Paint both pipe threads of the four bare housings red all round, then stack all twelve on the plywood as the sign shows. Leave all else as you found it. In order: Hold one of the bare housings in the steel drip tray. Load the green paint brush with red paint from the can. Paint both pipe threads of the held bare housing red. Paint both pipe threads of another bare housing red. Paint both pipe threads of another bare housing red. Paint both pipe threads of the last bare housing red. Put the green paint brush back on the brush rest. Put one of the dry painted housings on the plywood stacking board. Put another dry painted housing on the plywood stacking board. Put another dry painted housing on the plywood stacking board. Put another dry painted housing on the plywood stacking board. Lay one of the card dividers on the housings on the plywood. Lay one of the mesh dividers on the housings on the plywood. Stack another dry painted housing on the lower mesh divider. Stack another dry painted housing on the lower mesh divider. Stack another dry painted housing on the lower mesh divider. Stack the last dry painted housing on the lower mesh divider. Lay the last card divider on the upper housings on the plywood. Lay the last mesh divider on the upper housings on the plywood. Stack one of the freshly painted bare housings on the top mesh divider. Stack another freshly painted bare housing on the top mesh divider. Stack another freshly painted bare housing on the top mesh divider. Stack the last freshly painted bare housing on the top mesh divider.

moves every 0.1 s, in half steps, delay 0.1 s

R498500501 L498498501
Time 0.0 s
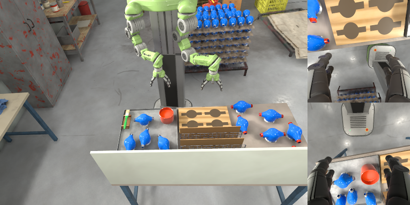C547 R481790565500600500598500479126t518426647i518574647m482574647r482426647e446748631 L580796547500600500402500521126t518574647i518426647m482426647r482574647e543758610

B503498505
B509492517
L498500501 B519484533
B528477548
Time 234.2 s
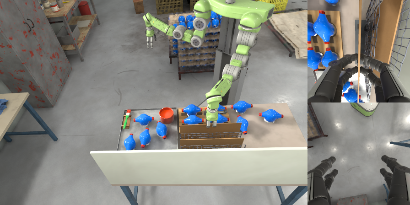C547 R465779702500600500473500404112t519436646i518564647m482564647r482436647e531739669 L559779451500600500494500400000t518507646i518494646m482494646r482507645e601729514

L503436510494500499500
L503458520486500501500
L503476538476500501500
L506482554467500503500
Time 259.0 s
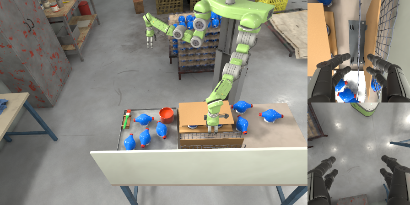C547 R465779702500600500473500404112t519436646i518564647m482564647r482436647e531739669 L558782440500600499494499400040t518528646i518472646m482472647r482528646e598725506

L504502502t500498500i500502500m500503500r500498500
L504512502501500502500t500495500i500505500m500505500r500496500
L504524499m500505500r500496500
L504536499503498500500t500495500i500505500m500505500r500496500
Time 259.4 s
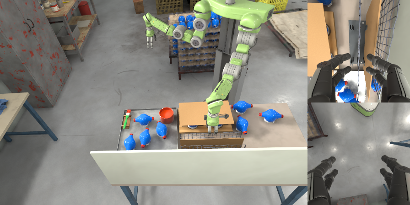C547 R465779702500600500473500404112t519436646i518564647m482564647r482436647e531739669 L558784440500600500494500400032t518524646i518476646m482476647r482525646e598726506

L504542499t500495500i500505500m500505500r500496500
L504538502i500505500m500505500r500496500
L504530502t500496500i500505500m500505500r500496500
L501516502t500496500i500505500m500505500r500496500
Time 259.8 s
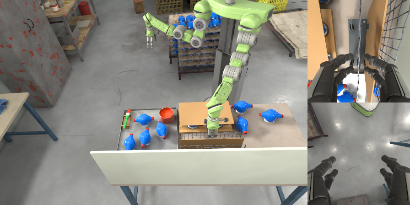C547 R465779702500600500473500404112t519436646i518564647m482564647r482436647e531739669 L559792440500600501495501400023t518519646i518480646m482481647r482521646e598730506

Lt500496500i500505500m500505500r500496500
Lt500496500i500505500m500505500r500496500
Lt500496500i500505500m500505500r500496500
Lt500496500i500505500m500505500r500496500
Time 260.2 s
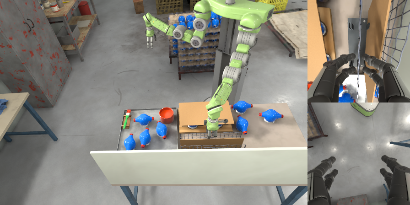C547 R465779702500600500473500404112t519436646i518564647m482564647r482436647e531739669 L558793440500600501495501400011t518514646i518487646m482487647r482516646e598730505

Lt500496500i500505500m500505500r500496500
Lt500496500i500505500m500505500r500496500
Lt500496500i500505500m500506500r500496500
Lt500501500i500502500m500500499r500496500
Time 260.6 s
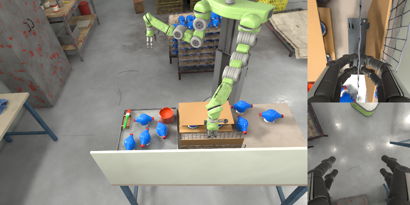C547 R465779702500600500473500404112t519436646i518564647m482564647r482436647e531739669 L558793440500600501495501400004t518511647i518491647m482491647r482512646e598730506

L504500502i500500499m500500499r500496500
Lt500497499i500503499m500504499r500499500
Lt500484493i500521489m500523489r500481490
Lt500472485i500537476m500538475r500465477
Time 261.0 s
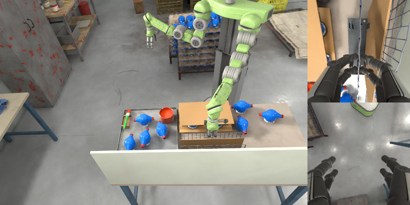C547 R465779702500600500473500404112t519436646i518564647m482564647r482436647e531739669 L558793440500600501495501400003t518511647i518491647m482491647r482511647e598730506

Lt500466477i500545463m500546462r500456465
Li500544464m500545463r500457466
L504494502e501490502
L504480502r500458467
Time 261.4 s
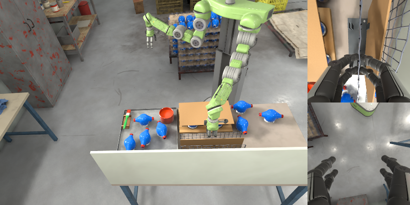C547 R465779702500600500473500404112t519436646i518564647m482564647r482436647e531739669 L558793440500600501495501400000t518508646i518494646m482494646r482509646e598730506

L503462500
L501434502
L502412503
L502406503
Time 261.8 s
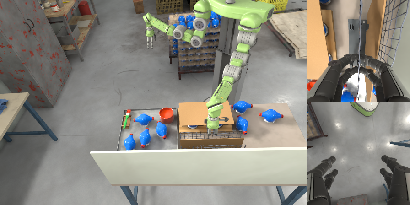C547 R465779702500600500473500404112t519436646i518564647m482564647r482436647e531739669 L558782440500600501495501400000t518509646i518494646m482494646r482509645e598723506

L502412503498500501500
L502432506496500501500
L503452510491500502500
L505470524483500501500
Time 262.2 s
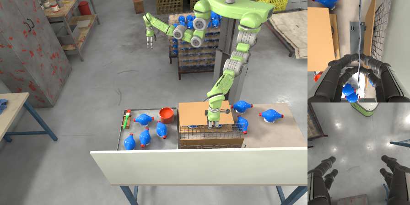C547 R465779702500600500473500404112t519436646i518564647m482564647r482436647e531739669 L558768440499600497495497400000t518508646i518494646m482494646r482509646e599717508

L505476534473500501500
L505482546468500501500
L504486552464500502500
L505492556463500501500
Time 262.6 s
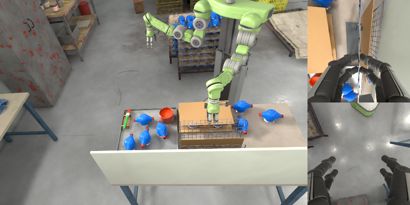C547 R465779702500600500473500404112t519436646i518564647m482564647r482436647e531739669 L559764447498598478495478403000t518508646i518494646m482494646r482509646e603730523

L505496556463500501500
L505500559464500502500
L506504561464500502500
L507506562467500503500
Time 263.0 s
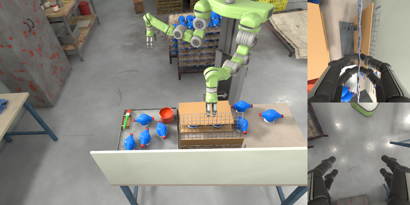C547 R465779702500600500473500404112t519436646i518564647m482564647r482436647e531739669 L559764460497587450495450413000t518508646i518494646m482494646r482509646e608746540

L506508558471500502500
L506506548480500500500
L505504536490500500500
L503502518
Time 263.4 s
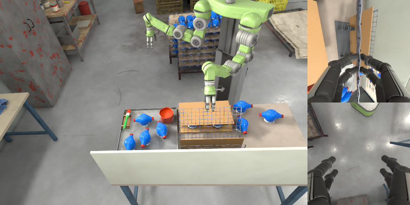C547 R465779702500600500473500404112t519436646i518564647m482564647r482436647e531739669 L560765469496578438496438422000t518508646i518494646m482494646r482509646e614755552

hold
L503500500499500498500
hold
hold
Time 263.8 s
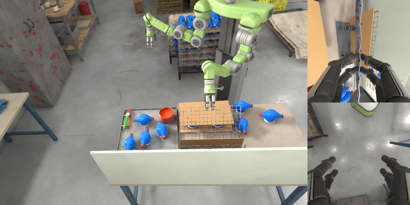C547 R465779702500600500473500404112t519436646i518564647m482564647r482436647e531739669 L560766470496578438495438422000t518508646i518494646m482494646r482509646e614755552

B500500501
B496496510
L503498500498500501500 B489490526
B481482545
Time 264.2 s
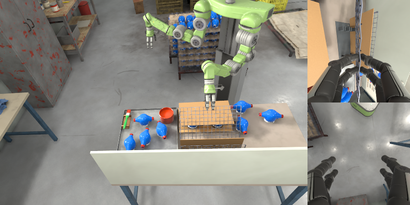C547 R462779699500600500476500403112t519436646i518564647m482564647r482436647e530739669 L565766470498578438498438422000t518508646i518494646m482494646r482509646e616755555

B476477558
B473474563
B474476560
B478479552
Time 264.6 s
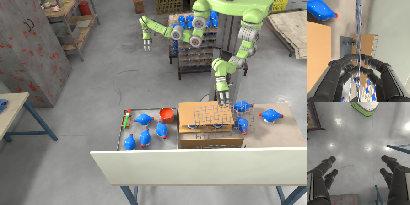C547 R454779688500600500491500400112t519436646i518564647m482564647r482436647e524739667 L590765477508578438510437423000t518508646i518494646m482494646r482509646e629756569

B485485538
B493493519
hold
hold
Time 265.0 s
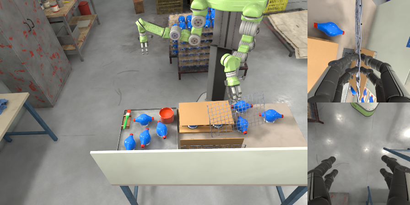C547 R449779680500600500501500400112t519436646i518564647m482564647r482436647e522739665 L604765483513578439517437424000t518508646i518494646m482494646r482509646e633756575

hold
hold
hold
L502494506
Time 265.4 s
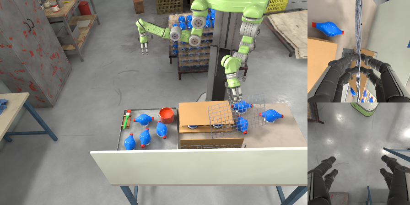C547 R449779679500600500500500400112t519436646i518564647m482564647r482436647e522739665 L604766482513578439517437424000t518508646i518494646m482494646r482509646e633756575

hold
hold
hold
Lt500467477i500543465r500458468
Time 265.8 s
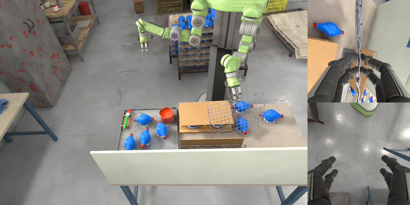C547 R449779679500600500500500400112t519436646i518564647m482564647r482436647e522739665 L604766482513578439517437424000t518508646i518494646m482494646r482509646e633756575

L500498507497500500500
L495502516492502499500
L486510528483504498500
L475522544474506495500
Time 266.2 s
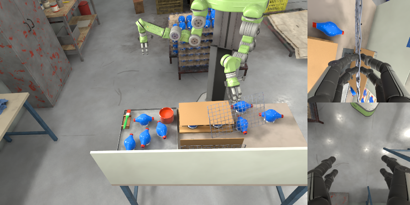C547 R449779679500600500500500400112t519436646i518564647m482564647r482436647e522739665 L602767485513574435515433427000t519508646i518494646m482494646r482509646e634758579

L465532557467508493500
L461540567462508493500
L457544573461508495500
L456548574461510495500
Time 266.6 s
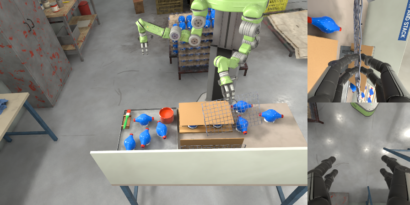C547 R449779680500600500500500400112t519436646i518564647m482564647r482436647e522739665 L595773495512558420509419443000t519509646i518494645m482494646r482509646e642769594

L454550575459510496500
L454554575459510496500
L454556575459510496500
L453558573459508496500i500542467m500543465r500457467
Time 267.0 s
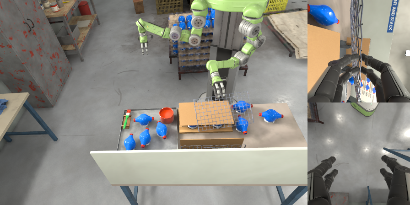C547 R449779679500600500500500400112t519436646i518564647m482564647r482436647e522739665 L583785513507530405502405470000t519509646i518494645m482495645r482510646e650776601

L454558572459508499500
L456560571459510499500
L456564571459510499500
L456570568460508500500
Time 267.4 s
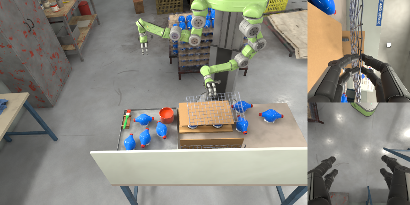C547 R449779679500600500500500400112t519436646i518564647m482564647r482436647e522739665 L574796526501505400500400495000t519509646i518494645m482495645r482510646e648782601

L460568560461508502500
L469562549466506501500
L478554534473504501500
L487542520484502499500
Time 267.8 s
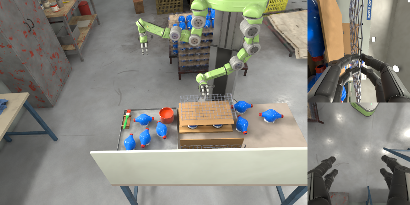C547 R449779679500600500500500400112t519436646i518564647m482564647r482436647e522739665 L566809538496480402501402520000t519509646i518494645m482495645r482510646e636786602

L497528510493502500500
L502512503
hold
hold
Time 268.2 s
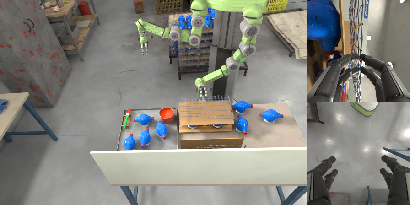C547 R449779679500600500500500400112t519436646i518564647m482564647r482436647e522739665 L564814540494476403502403524000t519509646i518494645m482495645r482510646e632787602

hold
hold
hold
Lt500466476i500542468m500542466r500456466
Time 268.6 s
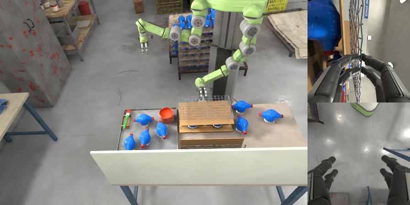C547 R449779679500600500500500400112t519436646i518564647m482564647r482436647e522739665 L564814540495476403501403524000t519509646i518494645m482495645r482510646e632787602

hold
L504496499
hold
hold
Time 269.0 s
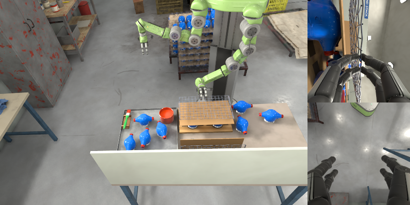C547 R449779679500600500500500400112t519436646i518564647m482564647r482436647e522739665 L565814540495476403501403524000t519509646i518494645m482495645r482510646e633787602

hold
L501508502496500501500
L501518502
L500524500
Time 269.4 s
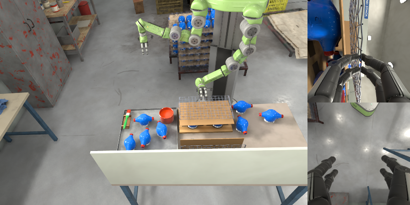C547 R449779679500600500500500400112t519436646i518564647m482564647r482436647e522739665 L564816540495475403502403525000t519509646i518494645m482495645r482510646e631787602

L500524500497498500500
L503522500
L503516500
hold
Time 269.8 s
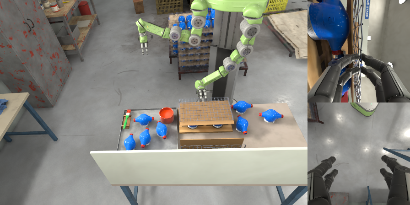C547 R449779679500600500500500400112t519436646i518564647m482564647r482436647e522739665 L564821540495475403501403525000t519509646i518494645m482495645r482510646e626787602

L503500500
hold
hold
L503498500500500500500t500473483i500533479m500534477r500464476
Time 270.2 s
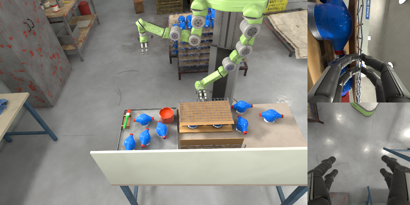C547 R449779679500600500500500400112t519436646i518564647m482564647r482436647e522739665 L564822540495475403501403525000t519509646i518494645m482495645r482510646e625787602

Lt500490495i500513494m500513494r500486494
Lt500501500i500500501m500500501r500501500
Lt500501500i500499500m500499500r500501500
Lt500501500i500498500m500499500r500501500
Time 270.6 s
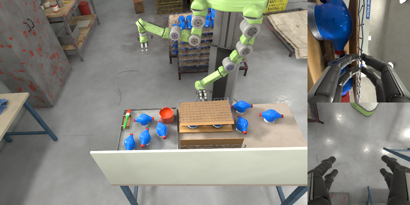C547 R449779679500600500500500400112t519436646i518564647m482564647r482436647e522739665 L564822540495475403501403525003t519512647i518493646m482493646r482513647e626787602

L503498500t500501499i500498499m500498499r500501499
Lt500504499i500493500m500493499r500504499
Lt500505499i500491500m500490499r500505499
Lt500503500i500490501m500490500r500504500
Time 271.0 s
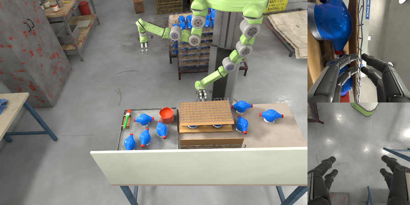C547 R449779679500600500500500400112t519436646i518564647m482564647r482436647e522739665 L564822540495475403501403525010t519515646i518488646m482488646r482514646e626787602

Li500494501m500494501
Li500499500m500499501
Li500501500
hold
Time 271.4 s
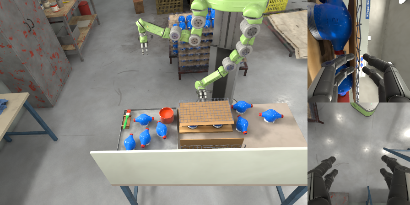C547 R449779679500600500500500400112t519436646i518564647m482564647r482436647e522739665 L564822540495475403501403525019t519517646i518482646m482482646r482517646e626787602

Lm500501500
hold
L502500503t500504500i500497500m500497500r500503500
L502502513t500509500i500491500m500491500r500509500
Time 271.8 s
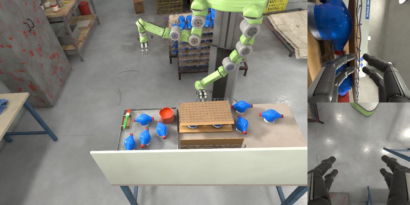C547 R449779679500600500500500400112t519436646i518564647m482564647r482436647e522739665 L564822540495475403501403525018t519517646i518483646m482483646r482517646e626787602

L505504526t500514500i500486500m500486500r500514500
L507508542t500517500i500483500m500483500r500517500
L514510555t500518500i500482500m500482500r500519500
L528508557t500518500i500481500m500481500r500519500
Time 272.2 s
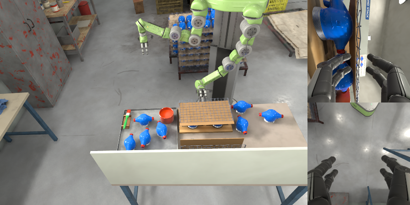C547 R449779679500600500500500400112t519436646i518564647m482564647r482436647e522739665 L565823547495475403501403525049t519533647i518468646m482468646r482532647e625787604

L543504553t500518500i500481500m500481500r500519500
L553502547t500518500i500481500m500481500r500519500
L556500540t500516500i500482500m500482500r500518500
L547498529t500511500i500488500
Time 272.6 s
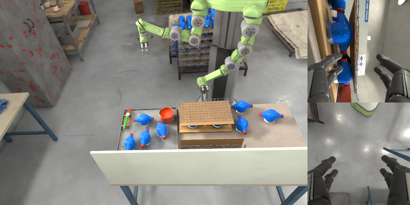C547 R449779680500600500500500400112t519436646i518564647m482564647r482436647e522739665 L575824559495475403501403525100t519559647i518442647m482442647r482558647e635790606

L532498519
L516498511
hold
hold
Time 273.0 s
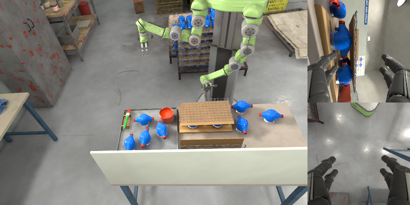C547 R449779679500600500500500400112t519436646i518564647m482564647r482436647e522739665 L579824561495475403501403525112t519564647i518436647m482436647r482564647e639790606

hold
R503496500 L504498499
R503488500e498490501 L504490499e500488500
R503472500e498474501 L503474500e498472501
